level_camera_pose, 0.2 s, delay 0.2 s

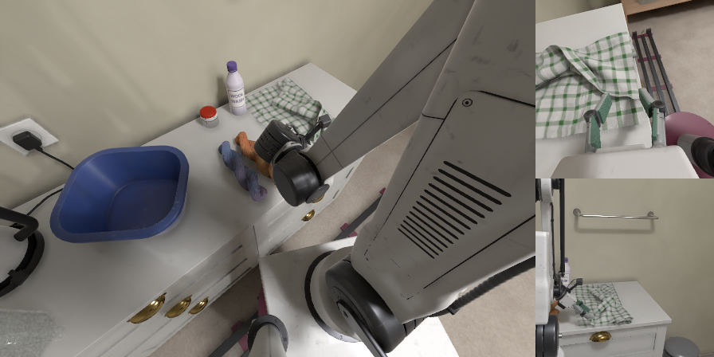R 163 515 410, 59 68 44, 60 0 -80, 53. Camera 1386, 0 86 52, 100 0 0
R541629352559568544560500420053

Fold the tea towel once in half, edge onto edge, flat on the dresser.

R537615360546582534560500420050
